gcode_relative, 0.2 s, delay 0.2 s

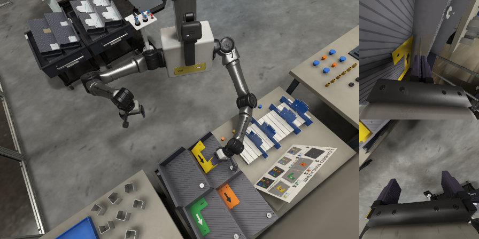R 420 -361 451, 0 0 -100, 0 -100 0, 94. L 673 35 168, 23 -72 -66, 6 -66 74, 1. Base. Camera 962 -119 1385, -45 0 -89, 15 98 -8

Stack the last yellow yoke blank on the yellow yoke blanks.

T2 G91 G1 X-0.8 Y-0.4 Z-11.4 A-0.1 B0.2 C-0.3 S0.3
